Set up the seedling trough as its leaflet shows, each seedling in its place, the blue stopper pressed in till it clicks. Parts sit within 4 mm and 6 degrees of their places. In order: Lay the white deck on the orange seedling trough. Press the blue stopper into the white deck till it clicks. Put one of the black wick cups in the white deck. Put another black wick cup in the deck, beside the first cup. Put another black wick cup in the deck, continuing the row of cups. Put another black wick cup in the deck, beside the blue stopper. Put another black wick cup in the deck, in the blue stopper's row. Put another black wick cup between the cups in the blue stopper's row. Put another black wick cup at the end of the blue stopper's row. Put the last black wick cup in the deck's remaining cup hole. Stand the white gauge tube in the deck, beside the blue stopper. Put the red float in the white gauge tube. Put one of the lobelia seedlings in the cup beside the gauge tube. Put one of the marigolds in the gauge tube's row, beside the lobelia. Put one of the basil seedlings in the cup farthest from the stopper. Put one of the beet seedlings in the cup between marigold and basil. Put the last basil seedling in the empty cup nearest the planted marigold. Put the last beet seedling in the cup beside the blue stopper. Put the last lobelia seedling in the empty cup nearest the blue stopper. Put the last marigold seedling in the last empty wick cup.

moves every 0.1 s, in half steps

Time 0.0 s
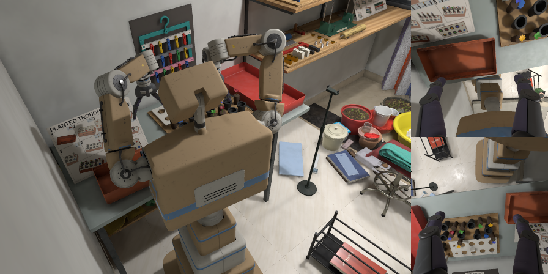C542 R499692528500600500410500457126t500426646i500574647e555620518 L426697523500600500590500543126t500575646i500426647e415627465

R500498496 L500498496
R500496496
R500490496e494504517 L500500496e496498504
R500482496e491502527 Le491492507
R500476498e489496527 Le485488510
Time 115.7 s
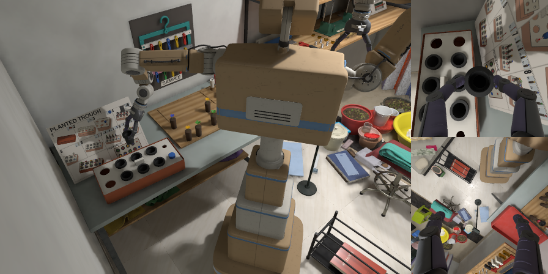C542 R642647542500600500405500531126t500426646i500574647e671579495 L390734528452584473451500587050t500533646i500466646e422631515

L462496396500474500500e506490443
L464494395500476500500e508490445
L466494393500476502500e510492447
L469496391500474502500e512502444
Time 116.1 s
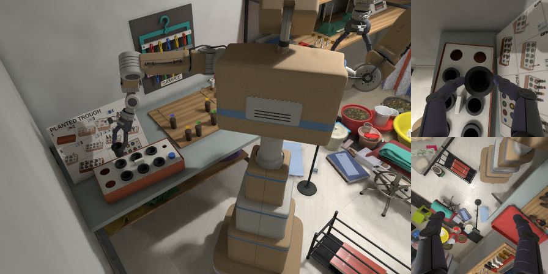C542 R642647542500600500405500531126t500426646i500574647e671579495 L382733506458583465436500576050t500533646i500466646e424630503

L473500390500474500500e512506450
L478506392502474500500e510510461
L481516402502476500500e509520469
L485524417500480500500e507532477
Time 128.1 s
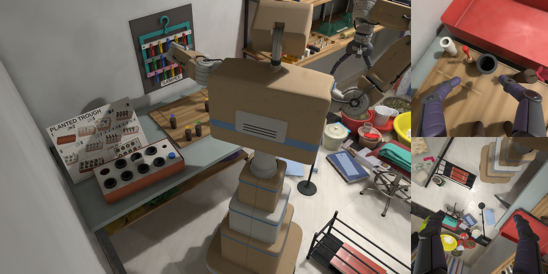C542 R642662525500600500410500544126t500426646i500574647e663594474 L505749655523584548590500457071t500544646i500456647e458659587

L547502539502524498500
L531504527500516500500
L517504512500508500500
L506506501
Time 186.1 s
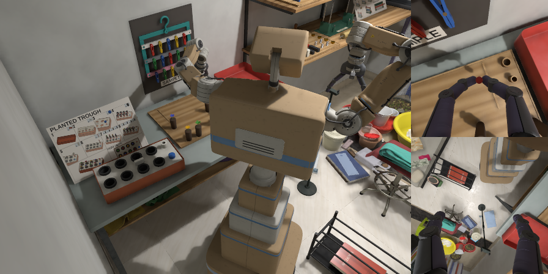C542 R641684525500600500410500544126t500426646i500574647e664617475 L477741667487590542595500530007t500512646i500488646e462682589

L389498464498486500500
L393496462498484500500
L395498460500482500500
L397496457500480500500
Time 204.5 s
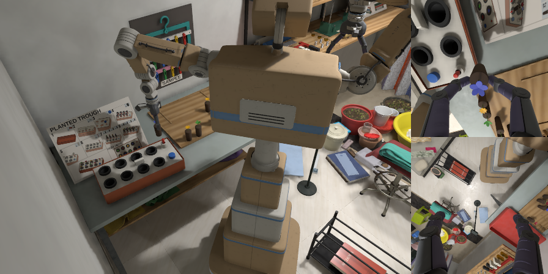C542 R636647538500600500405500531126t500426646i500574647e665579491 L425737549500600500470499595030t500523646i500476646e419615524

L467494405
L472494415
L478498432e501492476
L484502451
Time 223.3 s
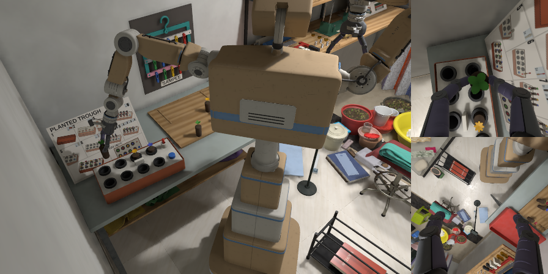C542 R636647538500600500405500531126t500426646i500574647e665579491 L367730501461590480455500589030t500523646i500476646e419617527

L479532454500480502500
L489534473500490500500e494560521
L497524488500496500500
L501514494
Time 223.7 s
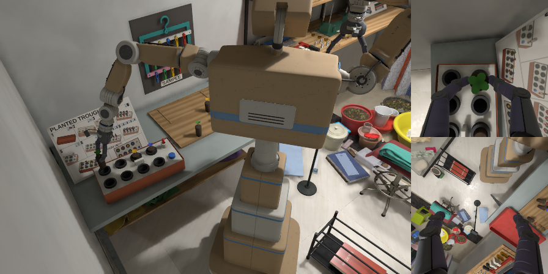C542 R636647538500600500405500531126t500426646i500574647e665579491 L364737495463590476446500584030t500523646i500476646e418628530

hold
hold
hold
L500514498
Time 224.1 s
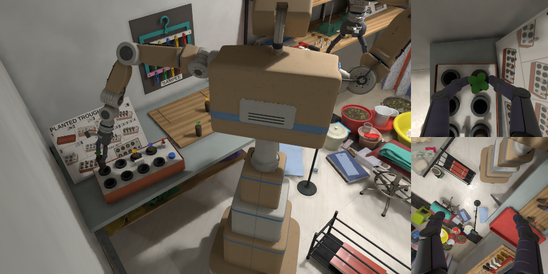C542 R636647538500600500405500531126t500426646i500574647e665579491 L364738495463590476446500584030t500523646i500476646e418629530

L500532498
L500546496
L500552496
L502550498e509560507
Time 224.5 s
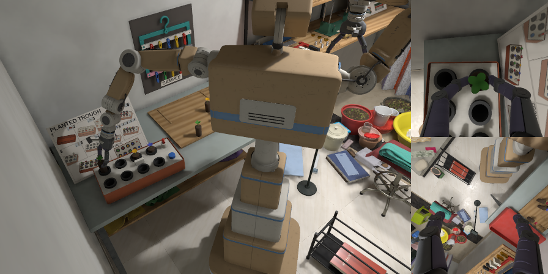C542 R636647538500600500405500531126t500426646i500574647e665579491 L364748495463590476446500584030t500523646i500476646e419641533

L504542498e506546497
L501526494e503530494
L502516498t500490497i500515495e502520496
L502506498t500497499i500505499e502508498
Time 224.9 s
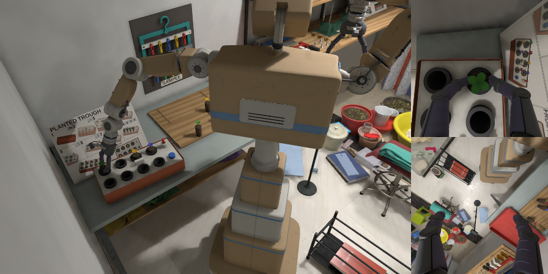C542 R636647538500600500405500531126t500426646i500574647e665579491 L364754494463590476446500584030t500523646i500476646e419649532

Lt500501500i500499500
L500498500t500503500i500497500
Lt500505500i500495500
L502498498t500507500i500494500
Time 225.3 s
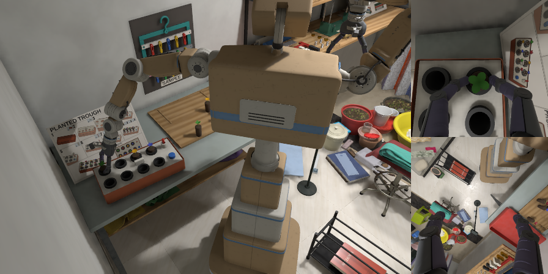C542 R636647538500600500405500531126t500426646i500574647e665579491 L364755495463590476446500584037t500527646i500473646e419649532

Lt500505500i500494500
Li500494500
Li500497500
L502498498i500500501
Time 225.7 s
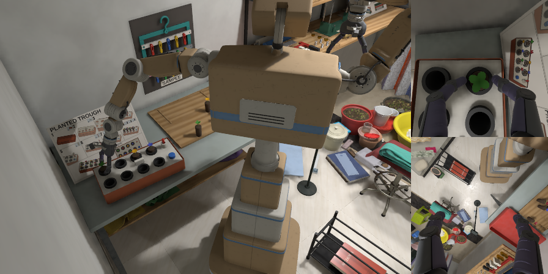C542 R636647538500600500405500531126t500426646i500574647e665579491 L364755495463590476446500584048t500532646i500467646e419649532

Li500502500
Li500502500
hold
hold
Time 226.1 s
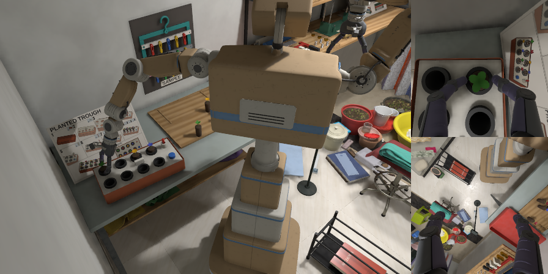C542 R636647538500600500405500531126t500426646i500574647e665579491 L364756495463590476446500584046t500532646i500469646e419649532

L502486498
L504472498
L502448498
L504428502500502500500t500502500i500498500
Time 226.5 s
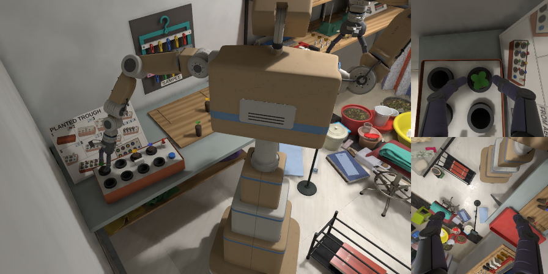C542 R636647538500600500405500531126t500426646i500574647e665579491 L364750495463590476446500584046t500532646i500469646e419644533

L512414521500508500500
L527418543500516500500
L540438566500524500500
L550460583500530500500
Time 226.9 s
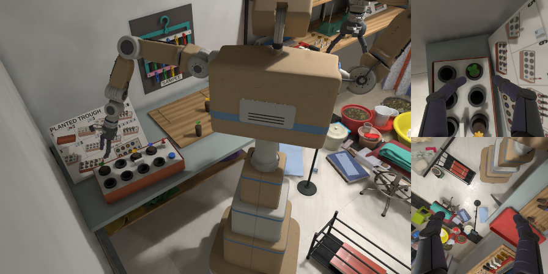C542 R636647538500600500405500531126t500426646i500574647e665579491 L369734503459589480456500590049t500533646i500467646e420623534

L556480588498532500500
L556494588498534500500
L560500590500534500500
L560502586500534500500
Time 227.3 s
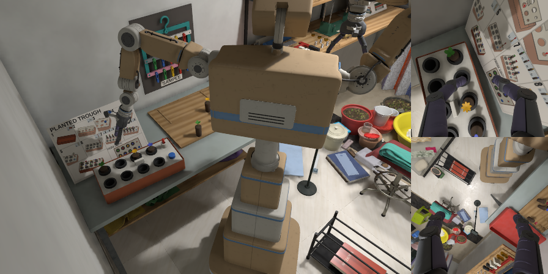C542 R636647538500600500405500531126t500426646i500574647e665579491 L379732521455589488476501597050t500533646i500467646e422614536

L564504585500534500500
L564504585502534502500
L566504583502532502500
L570504585500534502500
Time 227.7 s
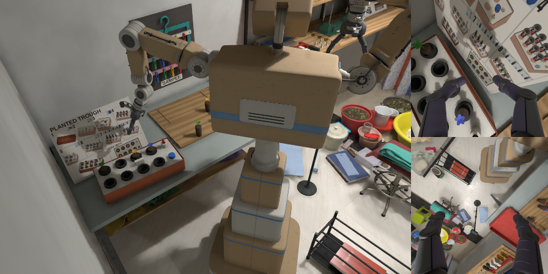C542 R636647538500600500405500531126t500426646i500574647e665579491 L394734542453588502504500600050t500533646i500467646e423614537

L572504582500534502500
L571504578500534500500
L573504578502534500500
L573502576502534502500
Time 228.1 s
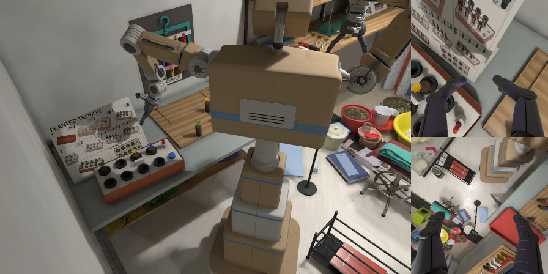C542 R636647538500600500405500531126t500426646i500574647e665579491 L409735561455588513529501596050t500533646i500467646e422620539

L577502574502534502500
L577504572502534502500
L581504573502534502500
L579502572500534502500
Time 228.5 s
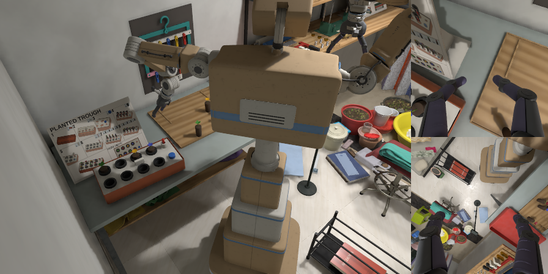C542 R636647538500600500405500531126t500426646i500574647e665579491 L425736577459588525552500586050t500533646i500467646e421633541

L583502571502534502500
L582504567502534502500
L584504565502534502500
L586502563502534502500
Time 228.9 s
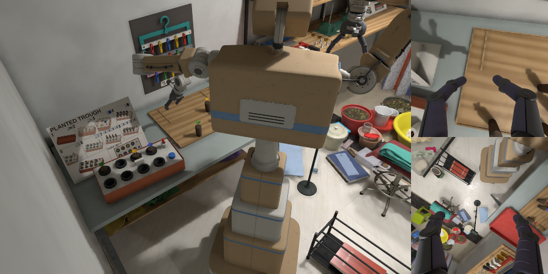C542 R636647538500600500405500531126t500426646i500574647e665579491 L443737593466587535572500570050t500533646i500467646e425652545

L587502561502534502500e538562536
L589502560502534502500e541546542
L589502558504532502500e543536541
L591502556504534500500e542534533
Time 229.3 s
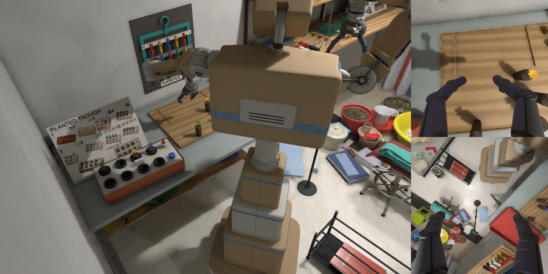C542 R636647538500600500405500531126t500426646i500574647e665579491 L462739607474586544587501550050t500533646i500467646e434662554

L590502552502534500500
L592502552502534500500
L592502550504534500500
L596502549504534500500
